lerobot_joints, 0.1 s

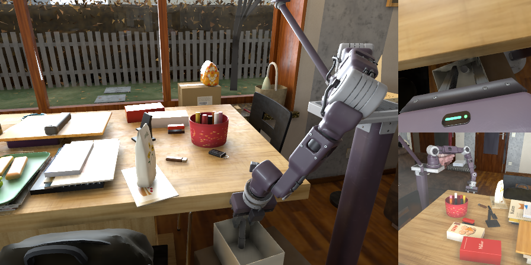R joints -53 90 -26 92 24 21 114, 434 59 664, 0 -45 -89, -100 0 0, 38. Camera 696 666 1211, -19 -91 -37, -98 21 -1
{"j1.pos": -53.2, "j2.pos": 90.4, "j3.pos": -25.6, "j4.pos": 92.2, "j5.pos": 24.4, "j6.pos": 20.6, "j7.pos": 114.2, "grip.pos": 34}

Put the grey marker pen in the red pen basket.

{"j1.pos": -53.2, "j2.pos": 90.4, "j3.pos": -25.7, "j4.pos": 92.2, "j5.pos": 24.4, "j6.pos": 20.6, "j7.pos": 114.2, "grip.pos": 0}
